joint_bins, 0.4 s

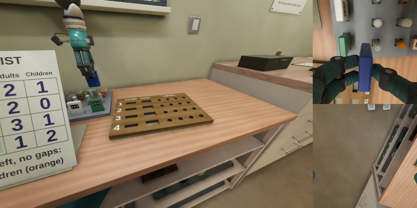R joints 127 72 -64 102 132 -116 -19, 318 -192 1294, 0 0 -100, 0 100 0, 126, tips 0 -75 146, 12 74 147, -12 74 147. L joints 34 122 -55 107 -64 58 56, 281 568 950, 0 0 -100, 50 86 0, 11, tips 0 14 144, 12 -13 146, -12 -13 146. Torso joints 481. Base. Head 46 30. Camera 171 65 1060, 60 62 -51, 72 -70 0

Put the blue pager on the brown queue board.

128 128 128 128 128 128 128 255 128 128 128 128 128 128 128 128 128 143 62 167 117 74 177 186 0 128 128 128 128 128 128 128 128 128 128 128 128 128 128 128
